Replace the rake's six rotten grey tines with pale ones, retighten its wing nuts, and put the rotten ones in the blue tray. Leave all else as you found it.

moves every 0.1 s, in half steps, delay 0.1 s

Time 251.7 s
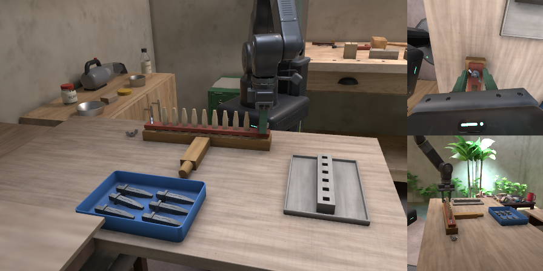C524 R539600485500600500489500401036e551464535

hold
hold
hold
R498464501
R493430502
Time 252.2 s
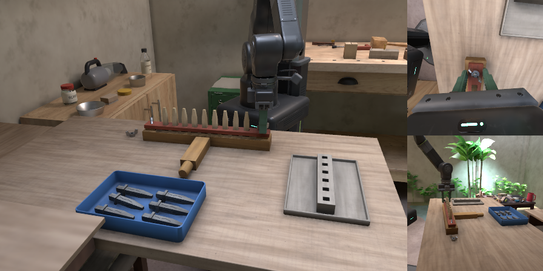C524 R538597484500600500489500401036e550463537

R472416511500492500500
R444424516502484501500
R413450524502476501500
R391478529500468500500
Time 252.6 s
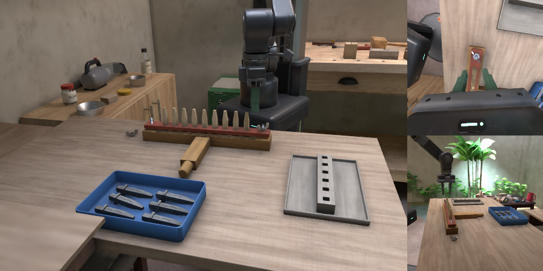C524 R527582487500600500499500400036e547459551

R382496532499466502500
R379500534499466502500
R379502534501466502500
R377502533501464502500
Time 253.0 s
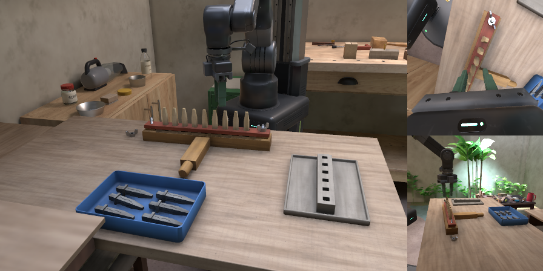C524 R502581494500600499524499403036e540460551

R377502533501464502500
R379500534499466502500
R379500534501466502500
R379500534501464502500
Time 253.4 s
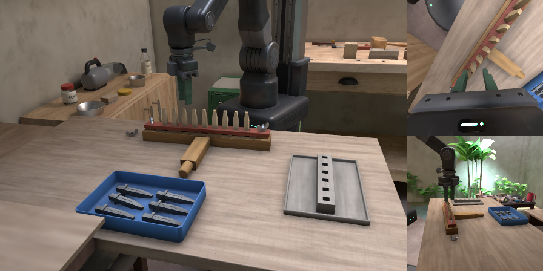C524 R476581501500600500549499413036e529462547

R379502534502464501500
R379502534502466501500
R379506534499466502500
R386516531499466502500
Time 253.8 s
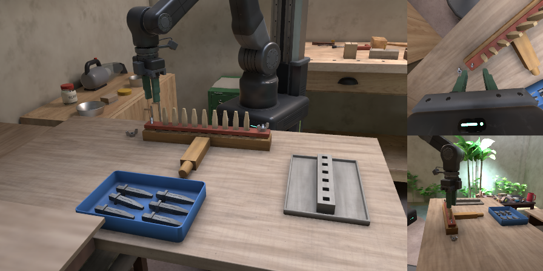C524 R450581508501600500569499428036e515467544

R408550525501474502500
R435582518501482502500
R466588510499490502500
R491572504
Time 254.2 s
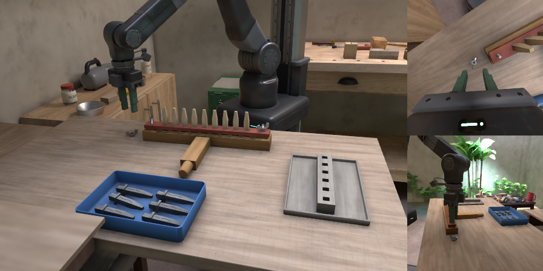C524 R435596512501600500579499439036e499475538

R504540501
R504514501
hold
hold
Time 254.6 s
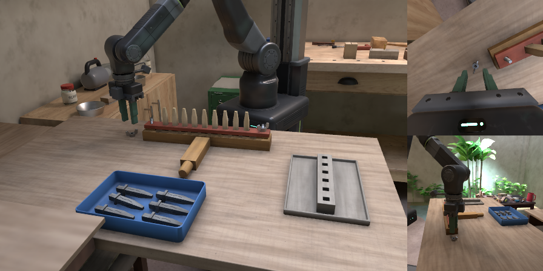C524 R435601512500600500579500439036e497477537

hold
hold
R504498499
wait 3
R502528501
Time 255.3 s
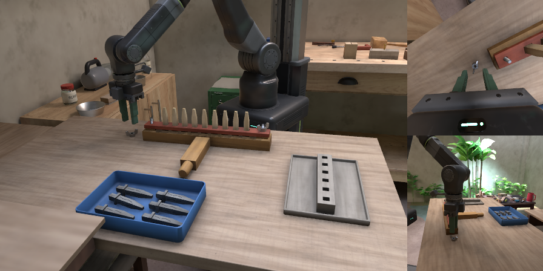C524 R436601512500600500579500439036e497477536

R502558501
R502560501
R502540501
R502520501
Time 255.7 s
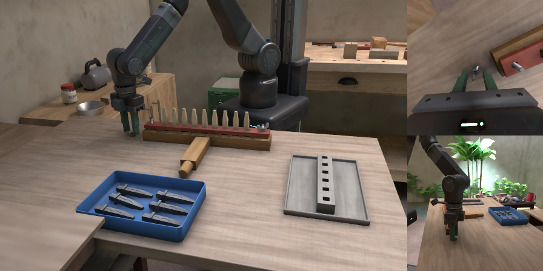C524 R436612512500600500579500439036e492482532

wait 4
R502498501500500500464
hold
hold
hold
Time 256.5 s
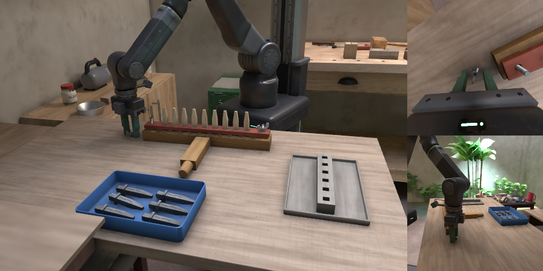C524 R436613512500600500579500439036e491483532

hold
hold
hold
hold
R501480502500472500500
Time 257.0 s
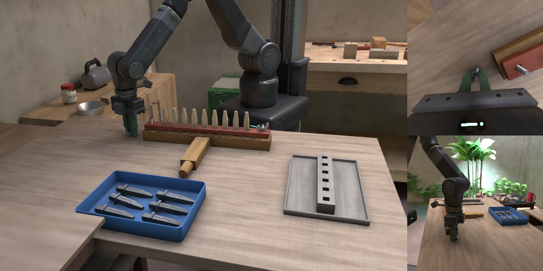C524 R436613512500600500579500439017e491483532

R501458502500442500500
R502438501500420500500
R504432501502406501500
R506434500502400501500
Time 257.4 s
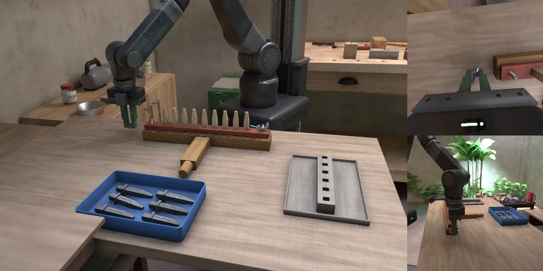C524 R436602512500600500600500490017e497477536

R509442498500398500500
R516454496500398500500
R524468494500398500500
R531480494500398500500
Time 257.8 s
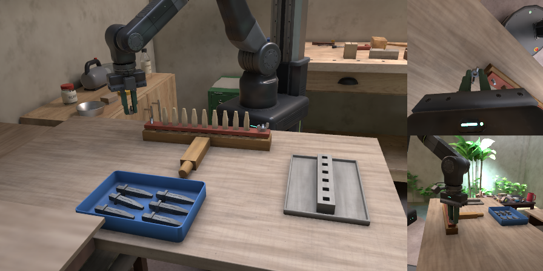C524 R439592511500600500579500561017e503473539

R533488492500398500500
R538494491500398500500
R539498492500398500500
R541500493500398500500
